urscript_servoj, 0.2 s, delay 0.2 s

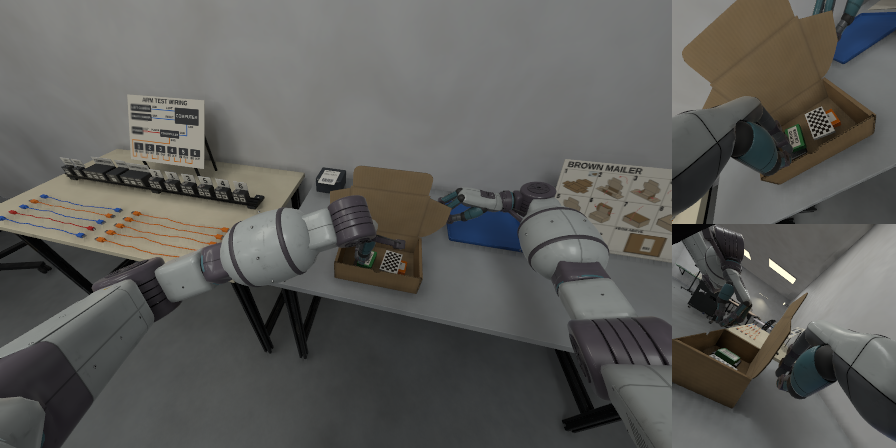R joints 79 22 -26 43 110 -89 -87, 876 -171 142, 2 63 -78, 2 78 63, 0, tips 21 50 153, 30 65 154, 6 63 153. L joints 72 35 -59 119 27 -93 63, 669 53 123, -1 0 -100, -100 1 1, 0, tips 21 -49 153, 30 -64 154, 6 -64 154. Torso joints 468. Base. Camera 206 19 655, 73 18 -66, 24 -97 0
servoj([1.3741, 0.3910, -0.4546, 0.7533, 1.9116, -1.5535, -1.5230]) # right
rq_move(255) # right
set_thumb([0.021, 0.050, 0.153]) # right
set_index([0.030, 0.065, 0.154]) # right
set_middle([0.006, 0.063, 0.153]) # right
servoj([1.2536, 0.6181, -1.0323, 2.0793, 0.4759, -1.6166, 1.0984]) # left
rq_move(255) # left
set_thumb([0.021, -0.049, 0.153]) # left
set_index([0.030, -0.064, 0.154]) # left
set_middle([0.006, -0.064, 0.154]) # left
set_torso([0.468])
set_base([0.000, 0.000, 0.0000])

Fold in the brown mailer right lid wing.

servoj([1.3649, 0.3881, -0.4568, 0.7775, 1.8993, -1.5332, -1.5106]) # right
set_thumb([0.021, 0.053, 0.152]) # right
set_index([0.030, 0.063, 0.154]) # right
servoj([1.2435, 0.6145, -1.0402, 2.0709, 0.4554, -1.6043, 1.1004]) # left
set_thumb([0.021, -0.051, 0.152]) # left
set_index([0.030, -0.062, 0.154]) # left
set_base([0.000, 0.000, -0.0001])
